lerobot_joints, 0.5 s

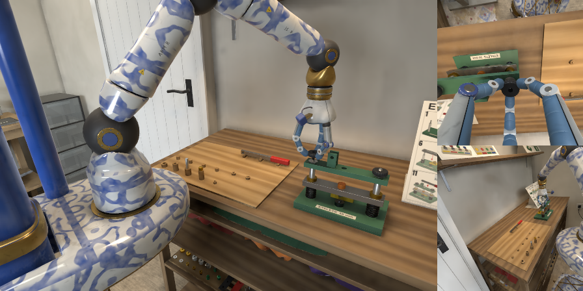R joints 24 32 -3 91 2 57 -94, 508 -222 166, 0 0 -100, 40 92 0, 25, tips 0 -20 146, 18 10 146, -18 10 146. Torso joints 535. Base. Camera -104 -559 464, 59 72 -38, 76 -65 -6
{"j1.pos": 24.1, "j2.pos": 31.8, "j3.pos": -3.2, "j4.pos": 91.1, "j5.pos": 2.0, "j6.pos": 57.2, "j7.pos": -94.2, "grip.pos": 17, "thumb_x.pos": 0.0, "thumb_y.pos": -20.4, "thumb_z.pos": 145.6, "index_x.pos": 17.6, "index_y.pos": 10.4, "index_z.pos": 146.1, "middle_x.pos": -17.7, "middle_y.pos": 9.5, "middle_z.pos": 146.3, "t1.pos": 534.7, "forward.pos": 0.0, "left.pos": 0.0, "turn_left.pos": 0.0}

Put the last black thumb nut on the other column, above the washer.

{"j1.pos": 24.1, "j2.pos": 32.5, "j3.pos": -3.1, "j4.pos": 91.6, "j5.pos": 2.0, "j6.pos": 55.9, "j7.pos": -94.2, "grip.pos": 7, "thumb_x.pos": 0.0, "thumb_y.pos": -6.8, "thumb_z.pos": 139.0, "index_x.pos": -1.0, "index_y.pos": 0.7, "index_z.pos": 136.1, "middle_x.pos": 0.7, "middle_y.pos": -0.5, "middle_z.pos": 135.9, "t1.pos": 534.7, "forward.pos": 0.0, "left.pos": 0.0, "turn_left.pos": 0.0}
